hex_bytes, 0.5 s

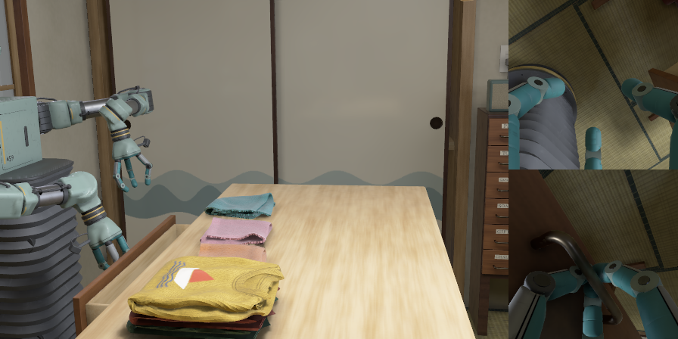R -354 565 1489, 40 91 -7, -31 21 93, 0, tips 0 -7 146, 6 2 144, -4 2 146. L -394 430 1924, 24 97 -5, 95 -24 -19, 63, tips 0 40 146, 35 -20 147, -34 -20 147. Base. Camera 1290, -1 20 98, 100 3 0

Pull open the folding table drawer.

8858537C57EE8107FED0B8008008008008008008008008008008008008008008008DB800800800800800800800800800800800800
